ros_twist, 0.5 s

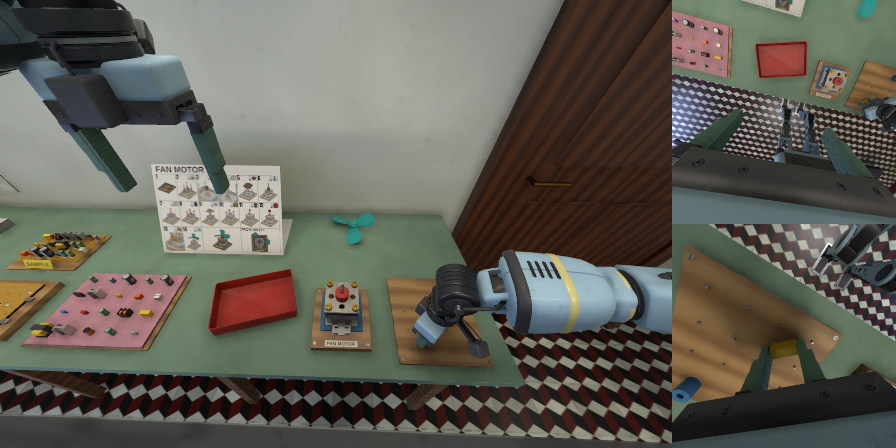R 376 -211 37, 0 -1 -100, -67 74 0, 35. L 377 212 463, 0 0 -100, 0 -100 0, 110. Base. Head 2 42. Camera 145 3 607, 74 3 -67, 3 -100 0

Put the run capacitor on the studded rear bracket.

right_twist: {linear: {x: 0.002, y: 0.090, z: 0.117}, angular: {x: -0.04, y: 0.06, z: 1.04}}
right_gripper: {position: 0.030}
left_twist: {linear: {x: 0.000, y: 0.000, z: 0.000}, angular: {x: 0.00, y: 0.00, z: 0.00}}
left_gripper: {position: 0.110}
cmd_vel: {linear: {x: 0.000, y: 0.000}, angular: {z: 0.000}}
head: {pan: 0.00, tilt: 0.00}
